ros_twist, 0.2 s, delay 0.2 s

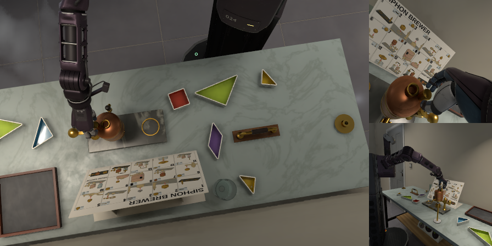R 568 -324 226, -1 0 -100, 94 33 -1, 27, tips 13 19 104, 20 59 105, 5 59 105, -8 33 55, -18 33 49. Base. Camera 632 10 1266, -16 -6 -98, -36 93 0

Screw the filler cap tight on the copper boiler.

twist: {linear: {x: -0.006, y: -0.001, z: 0.003}, angular: {x: -0.02, y: 0.00, z: 1.49}}
gripper: {position: 0.027}
thumb: {thumb_x: 0.000, thumb_y: 0.000, thumb_z: 0.000}
index: {index_x: 0.000, index_y: 0.000, index_z: 0.000}
middle: {middle_x: 0.000, middle_y: 0.000, middle_z: 0.000}
ring: {ring_x: 0.000, ring_y: 0.000, ring_z: 0.000}
little: {little_x: 0.000, little_y: 0.000, little_z: 0.000}
cmd_vel: {linear: {x: 0.000, y: 0.000}, angular: {z: 0.00}}
